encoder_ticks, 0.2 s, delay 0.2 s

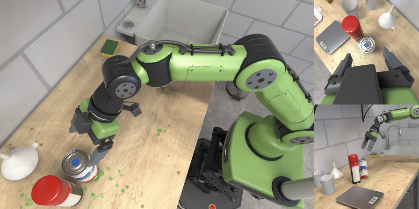R joints -16 44 9 61 -19 46 -20, 548 305 1119, 29 48 -83, 85 -52 0, 94. Torso joints 250. Camera 357 382 1578, 13 -50 -86, -92 -38 8
1864,2548,2152,2742,1827,2568,1820,94,250

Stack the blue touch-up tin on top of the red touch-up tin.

1884,2519,2169,2727,1815,2617,1833,94,250
